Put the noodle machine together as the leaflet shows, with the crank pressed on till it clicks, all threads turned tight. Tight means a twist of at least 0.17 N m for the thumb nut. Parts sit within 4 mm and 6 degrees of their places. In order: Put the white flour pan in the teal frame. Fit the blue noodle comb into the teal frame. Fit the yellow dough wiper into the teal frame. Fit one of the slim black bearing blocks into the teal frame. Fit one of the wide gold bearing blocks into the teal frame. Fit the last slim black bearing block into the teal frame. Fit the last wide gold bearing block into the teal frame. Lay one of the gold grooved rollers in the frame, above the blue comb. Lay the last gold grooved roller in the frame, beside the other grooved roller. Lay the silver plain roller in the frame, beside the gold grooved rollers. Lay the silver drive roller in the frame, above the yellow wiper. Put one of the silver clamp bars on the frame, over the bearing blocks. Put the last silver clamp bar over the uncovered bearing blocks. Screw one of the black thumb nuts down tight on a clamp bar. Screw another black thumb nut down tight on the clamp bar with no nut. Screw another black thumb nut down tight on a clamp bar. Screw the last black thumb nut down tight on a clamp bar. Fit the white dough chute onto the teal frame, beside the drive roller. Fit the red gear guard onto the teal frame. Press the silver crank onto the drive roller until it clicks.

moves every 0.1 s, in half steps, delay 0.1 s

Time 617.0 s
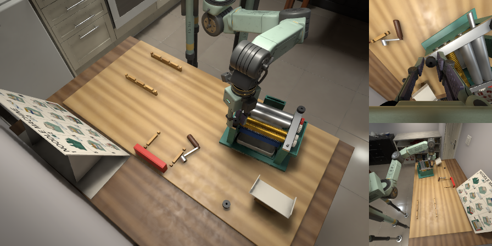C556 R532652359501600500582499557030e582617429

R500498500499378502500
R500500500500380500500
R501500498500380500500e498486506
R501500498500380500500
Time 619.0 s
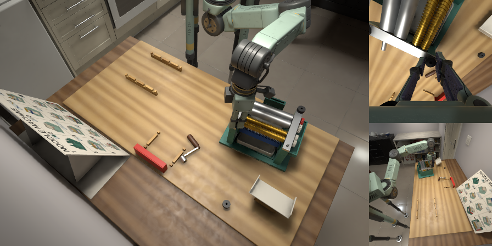C556 R532651359500600500498500400024e582611432

R498502499500622500500
R498502499500620500500
R498502499500620500500
R498502499500620500500
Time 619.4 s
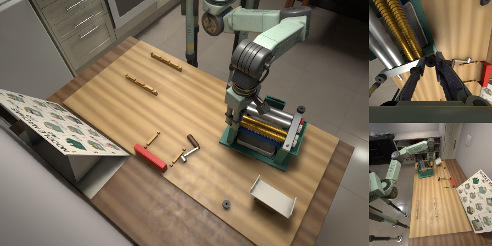C556 R532651359500600500416500446023e583617430

R498502499500618500500
R498502499500622500500e498508493
R498502499500622500500
R498502499500620500500e497500497
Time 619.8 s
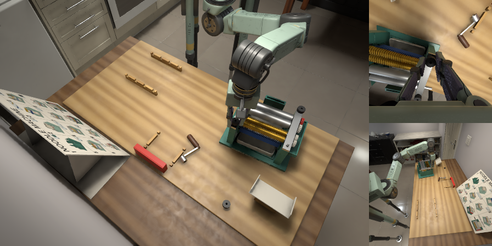C556 R532651359499600500405499532023e583620428

R498502499501618498500e496490502
R499502502500622500500
R499502502500620500500e501504498
R499502502500618500500e499494502
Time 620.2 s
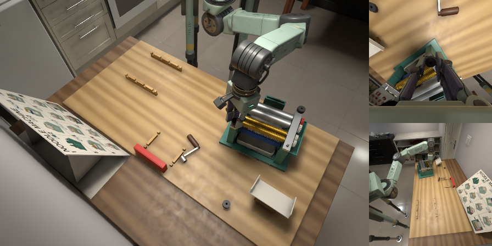C556 R532651359500600500456500590023e583621427

R499502502500618500500
R499502502500618500500e500500500
R499502502500620500500e500498500
R500502500500620500500
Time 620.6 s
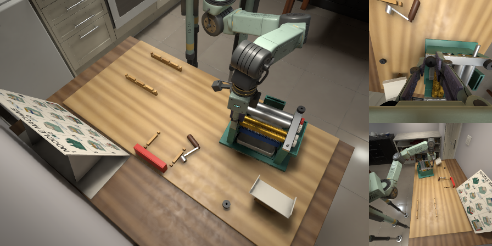C556 R532651359500600500553500585023e582620427

R500502500500618500500e502498501
R500502500500618500500
R500502500500622500500e501506498
R500502500500620500500
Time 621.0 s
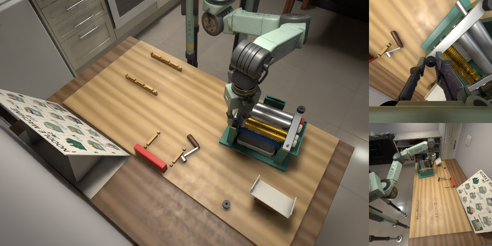C556 R532651359500600500599500513023e583621427

R500502500500614500500
R500502500500572500500
hold
hold
